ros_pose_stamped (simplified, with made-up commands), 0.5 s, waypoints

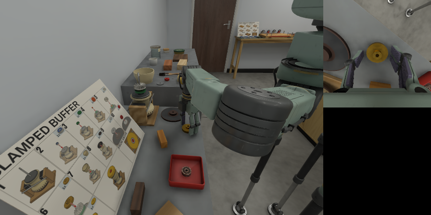R 531 -126 21, 0 0 -100, -48 88 0, 71. Camera 620 438 470, 4 -85 -52, -100 -3 -4
pose: {position: {x: 0.5305, y: -0.1264, z: 0.0208}, orientation: {x: -0.247, y: 0.969, z: 0.002, w: 0.000}}
gripper: {position: 0.0708}

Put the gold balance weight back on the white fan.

pose: {position: {x: 0.5306, y: -0.1263, z: 0.0213}, orientation: {x: -0.246, y: 0.969, z: 0.001, w: 0.000}}
gripper: {position: 0.0152}
